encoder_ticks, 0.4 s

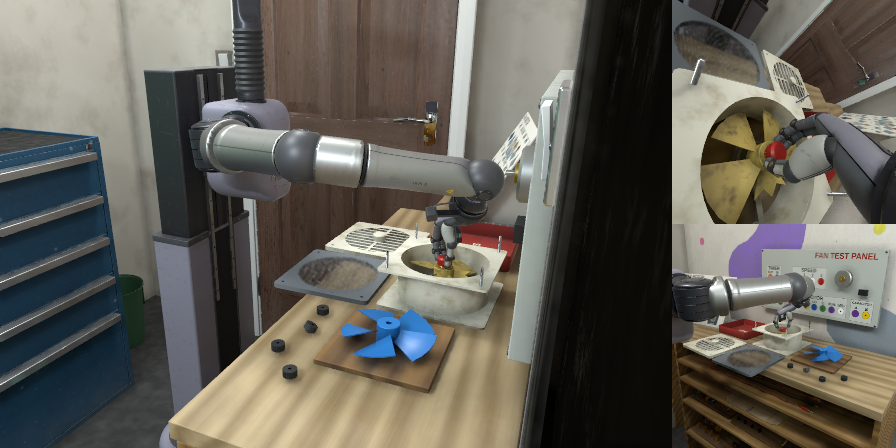R joints 97 30 74 59 -42 -88 -101, 531 -96 78, 0 0 -100, -57 82 0, 21, tips 14 23 104, 20 56 105, 5 57 105, -9 36 47. Torso joints 696. Base. Camera 717 -1015 463, -39 86 -33, 91 41 0
3147,2392,2888,2722,1570,1049,902,21,14,23,104,20,56,105,5,57,105,-9,36,47,696,0,0,2048

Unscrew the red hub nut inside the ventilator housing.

3132,2260,2870,2550,1536,855,632,6,13,36,100,19,50,103,5,49,102,-9,36,47,696,0,0,2048
